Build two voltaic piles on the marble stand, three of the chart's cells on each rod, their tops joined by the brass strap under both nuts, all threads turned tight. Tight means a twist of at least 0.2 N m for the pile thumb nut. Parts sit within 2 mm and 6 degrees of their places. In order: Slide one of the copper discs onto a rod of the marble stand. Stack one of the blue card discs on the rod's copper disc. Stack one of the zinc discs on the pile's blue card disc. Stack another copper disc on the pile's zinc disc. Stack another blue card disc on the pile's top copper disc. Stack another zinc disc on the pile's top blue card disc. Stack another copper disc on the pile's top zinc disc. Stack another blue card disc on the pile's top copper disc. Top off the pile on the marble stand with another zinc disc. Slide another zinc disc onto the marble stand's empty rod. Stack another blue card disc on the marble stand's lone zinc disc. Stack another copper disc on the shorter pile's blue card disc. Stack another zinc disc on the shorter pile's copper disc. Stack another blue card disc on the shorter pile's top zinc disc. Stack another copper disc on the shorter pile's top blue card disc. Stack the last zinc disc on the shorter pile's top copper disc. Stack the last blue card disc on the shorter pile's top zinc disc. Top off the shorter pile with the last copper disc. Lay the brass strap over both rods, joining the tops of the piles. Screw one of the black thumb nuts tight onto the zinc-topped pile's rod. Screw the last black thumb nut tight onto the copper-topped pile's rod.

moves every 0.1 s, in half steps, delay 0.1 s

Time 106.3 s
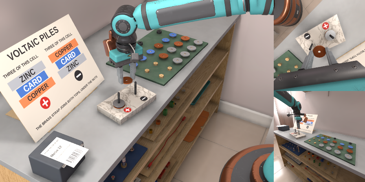C536 R491672494500600501417501445040

R470504432
R486500464
R496500485
hold
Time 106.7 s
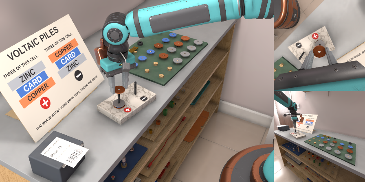C536 R485672483500600500417500445040

hold
hold
R503506499
R503516499
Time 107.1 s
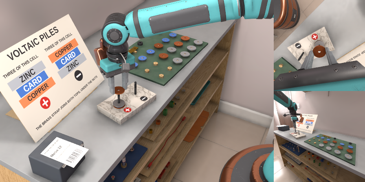C536 R485673482500600500417500445040

R503534499
R503548499
R503554499
R503550499
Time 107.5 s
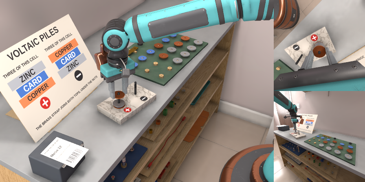C536 R485679482500600500417500445040

R503538499
R502536501
hold
R503504499
